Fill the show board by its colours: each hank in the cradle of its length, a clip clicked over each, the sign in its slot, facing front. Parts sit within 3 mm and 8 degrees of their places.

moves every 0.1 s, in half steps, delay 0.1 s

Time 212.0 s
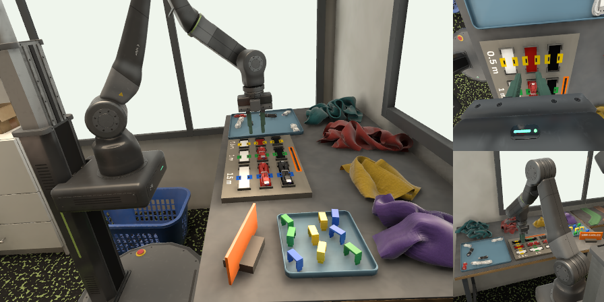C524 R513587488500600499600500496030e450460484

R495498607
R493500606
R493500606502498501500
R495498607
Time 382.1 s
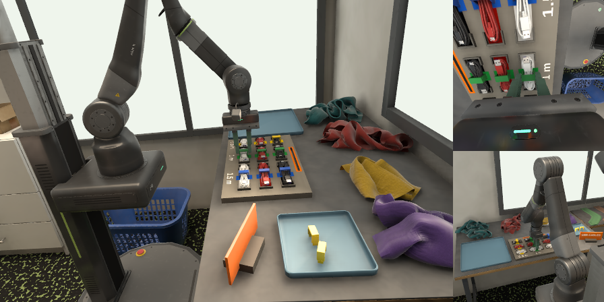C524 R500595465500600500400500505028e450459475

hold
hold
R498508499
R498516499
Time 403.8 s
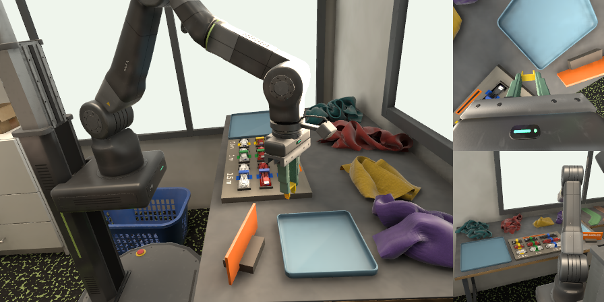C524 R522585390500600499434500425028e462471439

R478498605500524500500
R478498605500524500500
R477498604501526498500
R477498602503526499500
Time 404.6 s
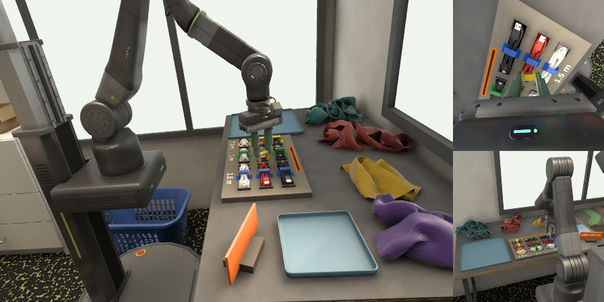C524 R512585439500600499409500458028e452459462

R477498602502526501500
R477498602501524498500
R477500602501524498500
R479500599502526501500
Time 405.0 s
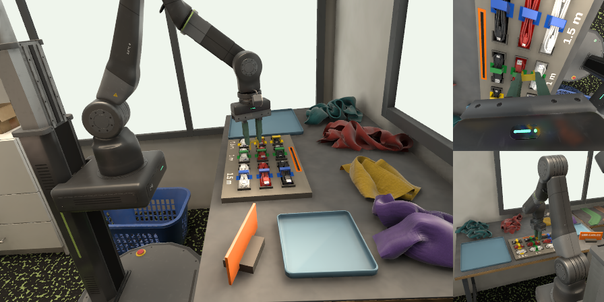C524 R507585462500600499403500476028e447457473

R481502593502526501500
R481504580502524501500
R483506568503520499500
R488506549501516498500
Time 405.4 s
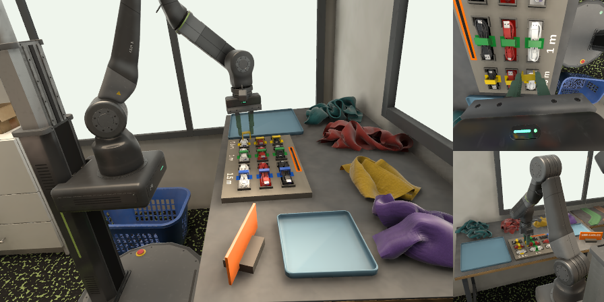C524 R503585481500600499400500493028e444456482

R492504533500512500500
R496502518502508501500
R497500508
hold
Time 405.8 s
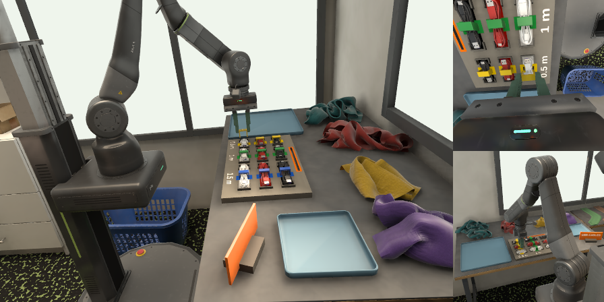C524 R501587491500600500400500505028e443456486

hold
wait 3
R500500496
hold
hold
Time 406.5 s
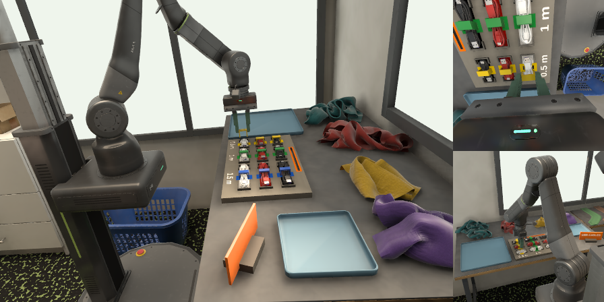C524 R501587491500600500400500505028e443456486

hold
R498508499
R498520499
R498524499
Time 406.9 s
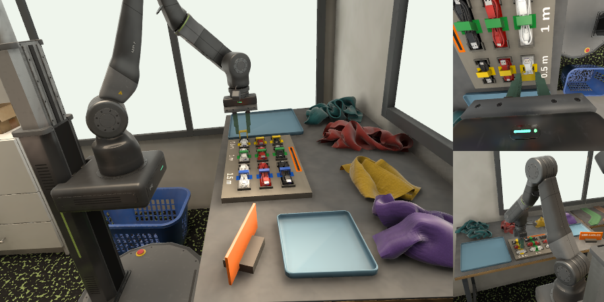C524 R501588491500600500400500505028e444457486

R498522499
R498518499
R496514499
R496512499
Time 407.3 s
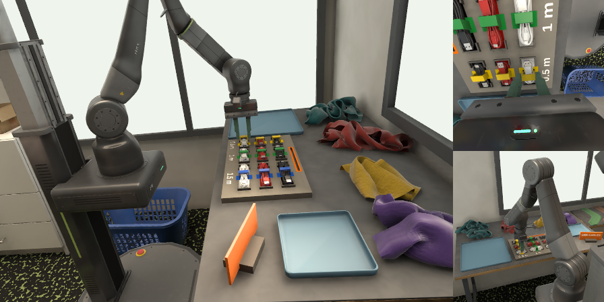C524 R501593491500600500400500505028e447459488

R498510499
hold
R498500499
hold
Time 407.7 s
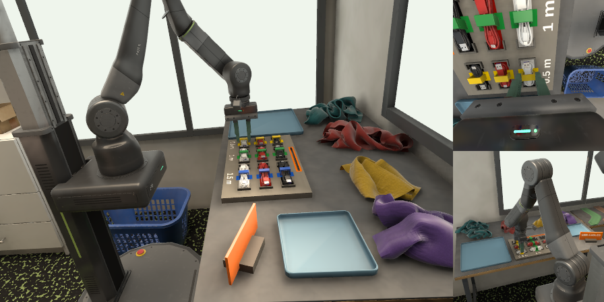C524 R501595491500600500400500505028e449460488

hold
R498508499
R498518499
R498522499
R498530499
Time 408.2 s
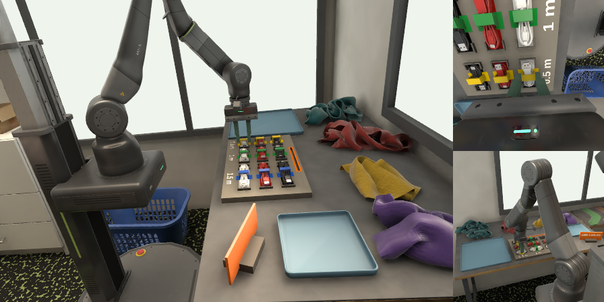C524 R501596491500600500400500505028e450460489

hold
hold
hold
R498520499
R498512499
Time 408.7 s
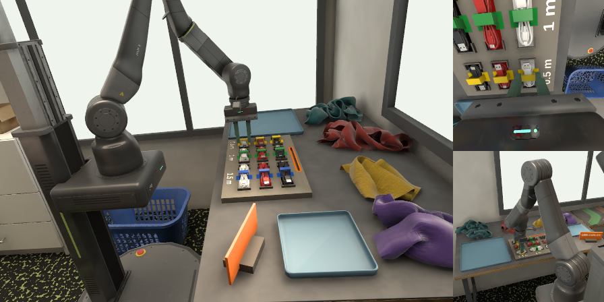C524 R501596491501600500400501505028e450461489

R498506499
R498500499
R498498499
hold
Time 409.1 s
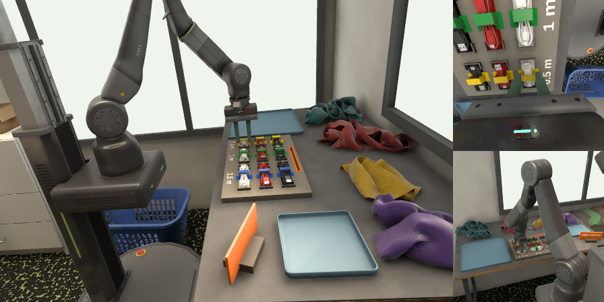C524 R501596491500600500400500505028e450460489

R498496499
hold
hold
R498496499500500500510
R498496499500500500509
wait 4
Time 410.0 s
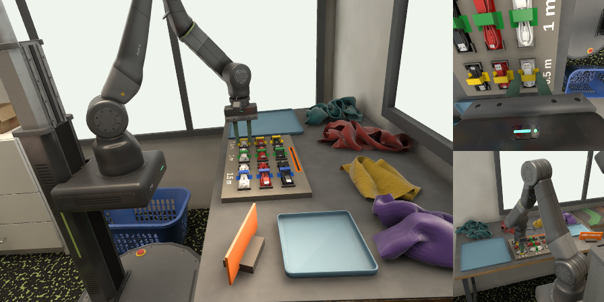C524 R501596491500600500400500505032e450460489

R499492497
R497478497
R497456486500502500500
R495436466500504500500
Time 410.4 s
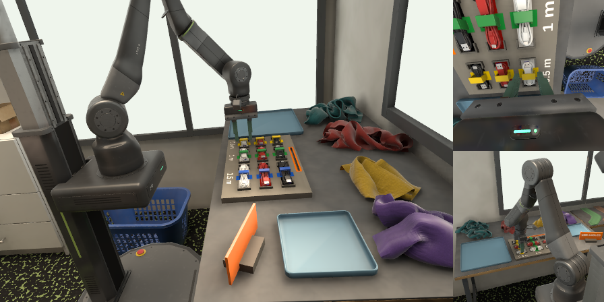C524 R501594491500600500400500505037e448459488

R495434438500506500500
R495446415500506500500
R494466402499506502485
R492482399499508502500
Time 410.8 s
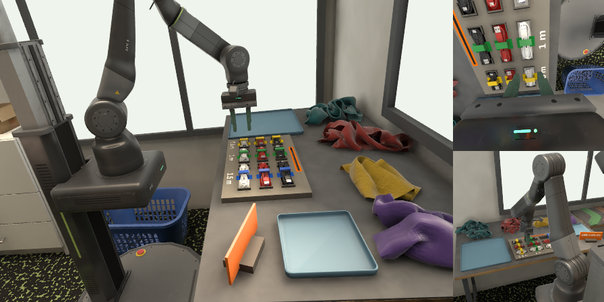C524 R500581479500600501400500509037e438453479

R494494400498508499500
R493498397498508499500
R493500397498506499500
R495500398498506499500
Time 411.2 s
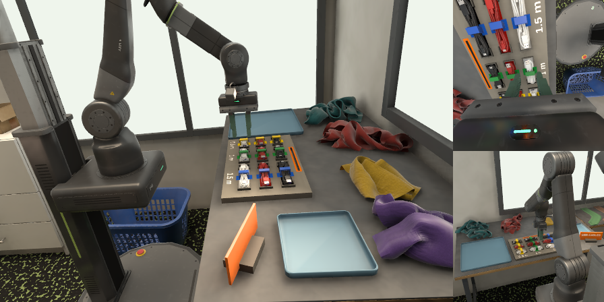C524 R499578459500600500401500514033e437452470

R495500398499508502500
R493500397499508502500
R493500397498506499500
R494500400498506499500
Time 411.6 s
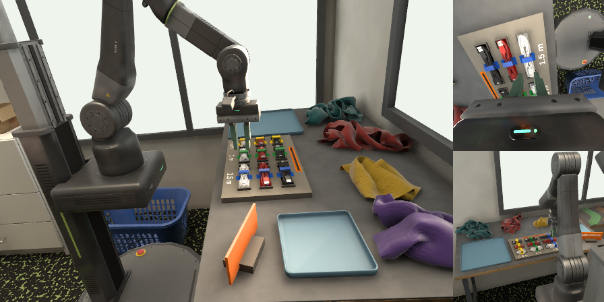C524 R498578434500600501402499520022e440453460

R494500400498508499500
R494500400498508499500
R494498400498508499500
R492498399500506500500
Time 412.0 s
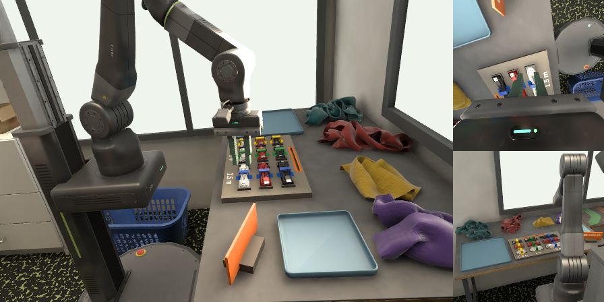C524 R497578411500600500403500525022e442456450

R492498399500506500500
R494500400497508501500
R495500404497508501500
R493498408498506499500
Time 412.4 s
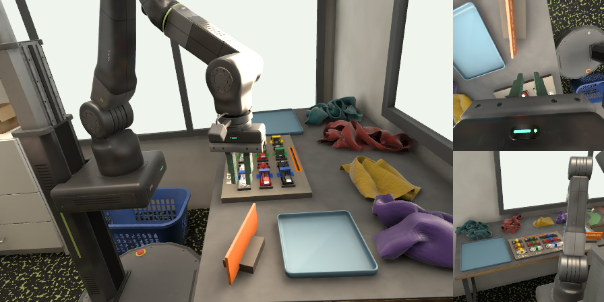C524 R496578388500600500405500531022e445460438

R493498414498506499500
R495498428500506500500
R497498445500506500500
R497498463498504499500
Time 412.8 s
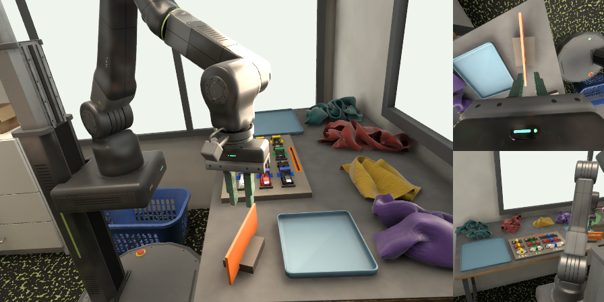C524 R495578369500600501406500535022e448466427

R496498477498504499500
R498498489
hold
hold
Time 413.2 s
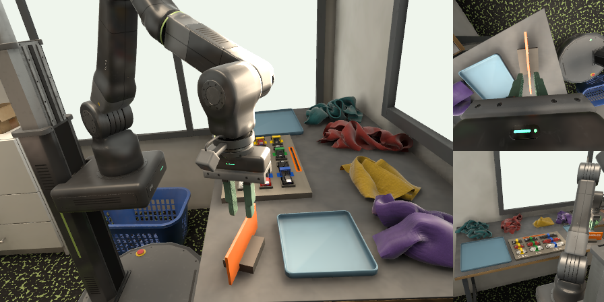C524 R495578363500600500407500538022e448468424

hold
hold
hold
R499498504
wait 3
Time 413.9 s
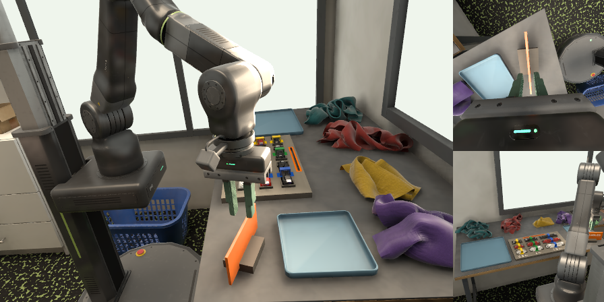C524 R495578363500600500407500538022e448468424

R497506503
R497516503
R499528504
R499536504
R497536503
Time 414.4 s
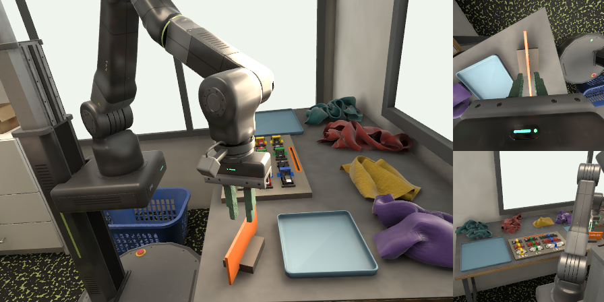C524 R495581363500600500407500538022e449469423

R497528501500500500478
R499516502
R499506502
hold
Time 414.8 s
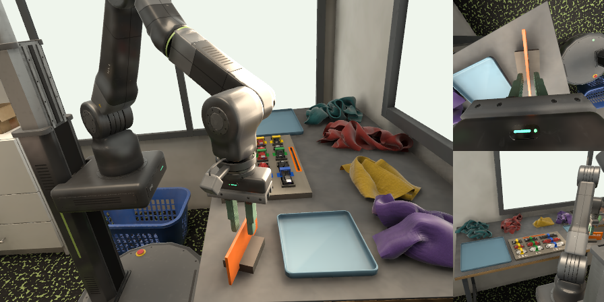C524 R494589363500600500407500538018e452472421

hold
hold
hold
R497484501
R499468504
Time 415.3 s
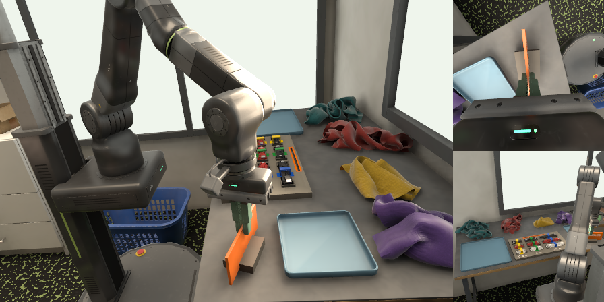C524 R495589363500600500407500538004e452472421

R505454517500498500500
R512450532500496500500
R525460554500494500500
R534476576500492500500
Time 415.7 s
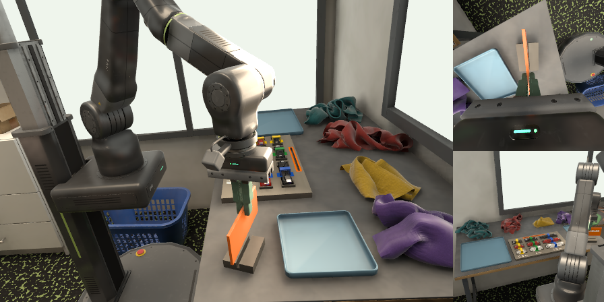C524 R497579368500600500407500536004e449468425

R540488589500490500500
R543494592500490500500
R541500592500492500500
R541500592501492498500
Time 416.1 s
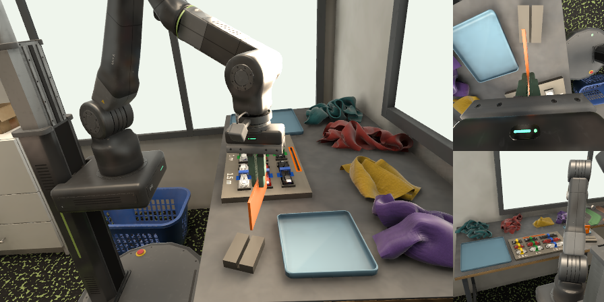C524 R506577387499600500404500529004e450464436

R540498594501492498500
R543496592500492500500
R543498592500490500500
R541500592501490498500
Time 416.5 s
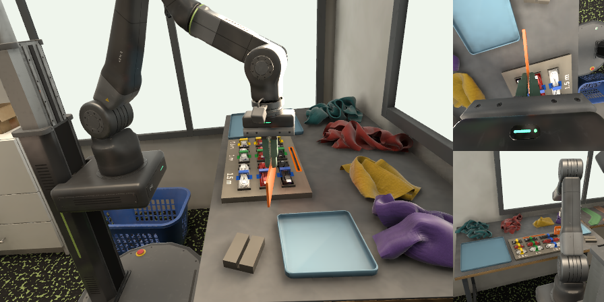C524 R514577405500600499403500524004e453463446

R539498591503492499500
R541498592502492501500
R543498592500490500500
R541500592500490500500
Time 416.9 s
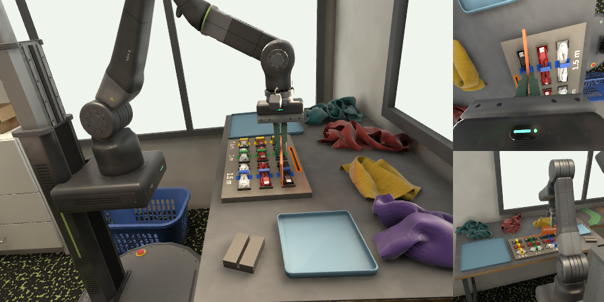C524 R525577428499600500401500516004e456463456

R540500587501492498500
R538502582501492498500
R533506572500492500500
R527508561502492501500
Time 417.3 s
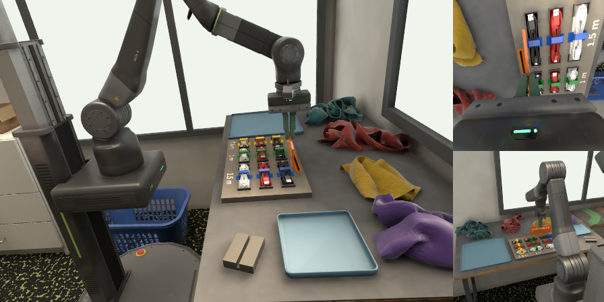C524 R533578445500600500401500510004e460465465

R520506544503494499500
R510506529501496498500
R505504517
R502500507
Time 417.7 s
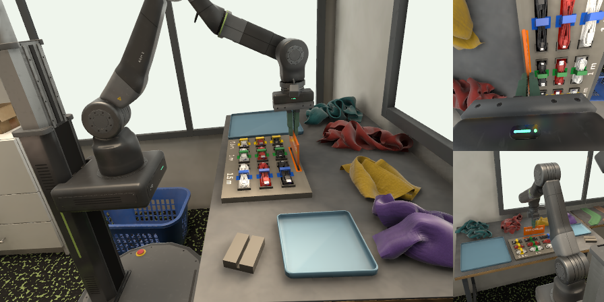C524 R538580456500600500400500505004e464467469

hold
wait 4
R499498497
hold
hold
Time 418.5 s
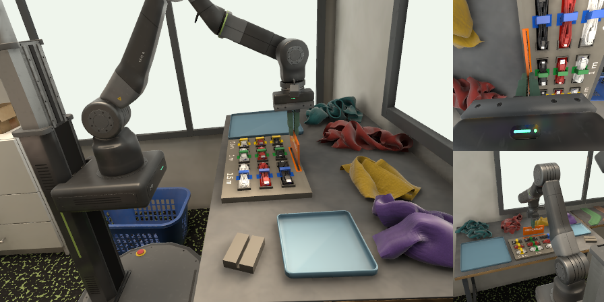C524 R538580456500600500400500506004e464468470

hold
R498510499
R498520499
R497522501
R497520501
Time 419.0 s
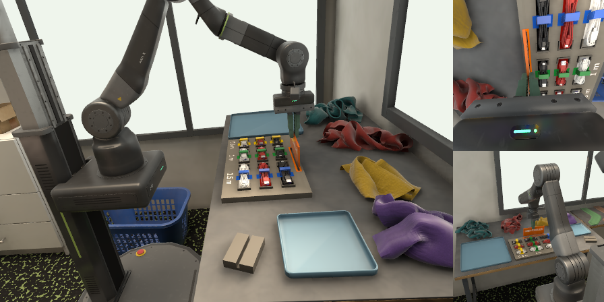C524 R539582456500600500400500506004e465469470

R498516499
R496512499
R496510499
R497514501
